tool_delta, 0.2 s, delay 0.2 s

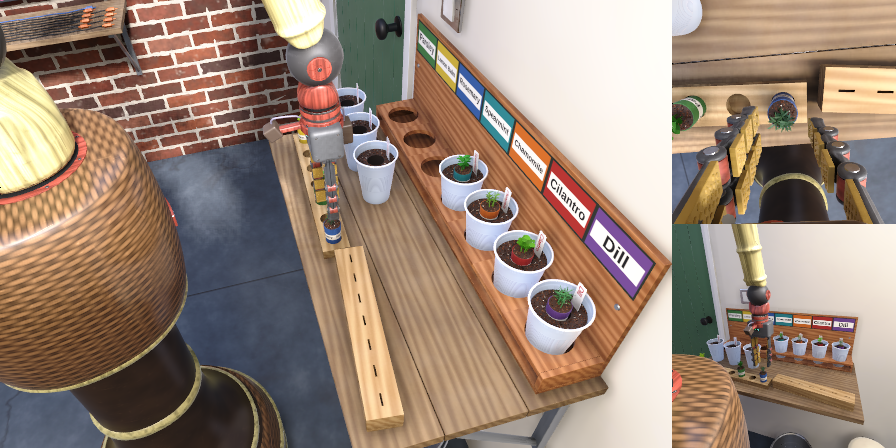R -48 598 670, 1 100 0, 21 0 -98, 43. Base. Camera 722, -4 70 71, 100 6 0

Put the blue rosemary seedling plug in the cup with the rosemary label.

R500500509500499500500 B500500500
